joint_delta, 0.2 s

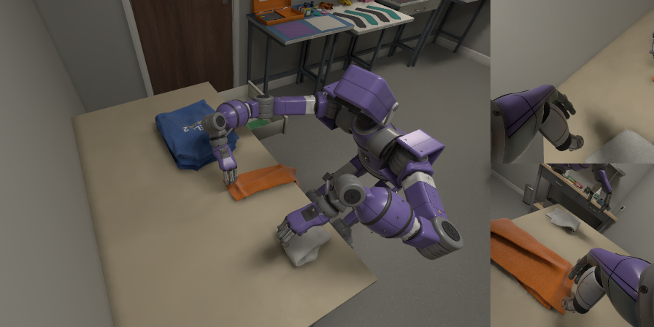R joints 124 33 -67 59 108 -87 -59, 641 -149 852, 0 0 -100, 7 100 0, 36, tips 15 21 124, 21 72 125, 4 72 125, -12 73 122. L joints 131 56 -67 104 70 -78 37, 618 216 947, 14 -2 -99, -98 17 -14, 43, tips 15 -18 124, 21 -76 126, 4 -76 126, -13 -76 122. Torso joints 220. Base. Camera 952 510 1697, -34 -59 -73, -88 48 2

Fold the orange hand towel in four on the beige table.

R493500500501496505490499t500502500i500500500m500499500r500501500 L500500500500500500500499t500500500i500500500m500500500r500501500 B500500500
